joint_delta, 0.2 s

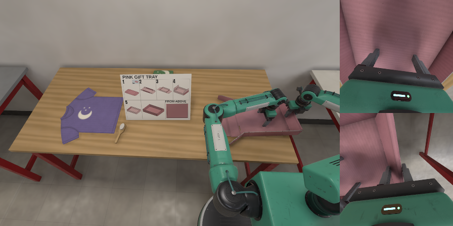R joints 92 46 -93 99 92 -88 49, 605 -243 836, 0 1 -100, 5 -100 -1, 32. L joints 85 6 -87 80 85 -92 -13, 593 -79 815, 0 0 -100, -100 -6 0, 95. Torso joints 484. Base. Camera -63 437 1777, 58 6 -81, 5 -100 -4

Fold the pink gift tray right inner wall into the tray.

R499499497496498496500497 L491499492499493509501501 T499 B500500500
